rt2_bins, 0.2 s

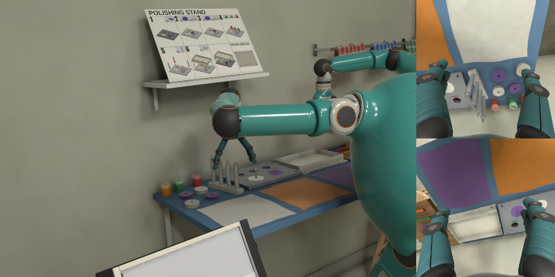R 439 13 224, 0 0 -100, 0 100 0, 126, tips 0 -75 146, 12 74 147, -12 74 147. L 371 441 157, -1 -1 -100, -4 100 -1, 126, tips 0 75 145, 12 -74 147, -12 -74 147. Base. Camera -944 978 558, 93 -31 -21, -33 -94 -7

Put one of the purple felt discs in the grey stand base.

0 128 128 128 128 128 128 0 128 128 128 128 128 128 128 128 128 128 128 128 128 128 128 0 128 128 128 128 128 128 128 128 128 140 148 128
